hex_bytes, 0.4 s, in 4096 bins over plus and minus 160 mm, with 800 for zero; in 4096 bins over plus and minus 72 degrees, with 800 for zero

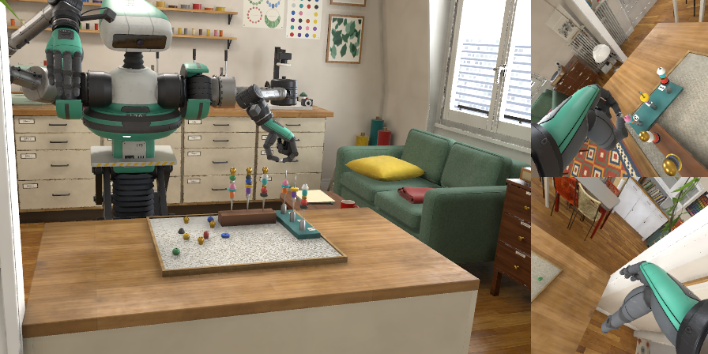R -437 139 1276, 0 100 0, 30 0 -95, 96, tips 15 -12 123, 21 106 124, 4 106 125, -13 107 122, -28 104 102. L 65 371 1617, 0 100 0, -100 0 -1, 2, tips 18 -34 106, 18 -57 108, 7 -44 64, -10 -42 57, -22 -41 52. Base. Camera 563, 1 25 97, 100 -5 0

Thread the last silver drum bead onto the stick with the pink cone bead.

80080080080080080000080080080080080080080080080080080080080080080074F76D8BA7FD8047E9FFF800800800800800800800800800800800800800800800800800800
